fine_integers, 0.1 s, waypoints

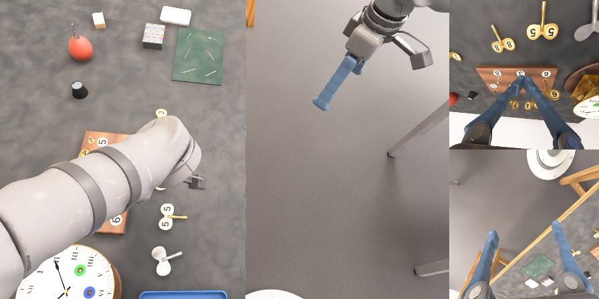R 563 -162 189, 0 0 -100, -41 91 0, 124. L 546 309 66, 27 27 -92, -78 63 -4, 0. Camera 275 297 702, 39 -29 -87, -40 -91 13
56257,-16236,18947,-6665,30696,3,12400,54636,30916,6631,-12014,24914,1839,0

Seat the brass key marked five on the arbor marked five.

56261,-16233,18952,-6666,30696,-1,12400,53237,29769,6412,-13296,25416,1334,0
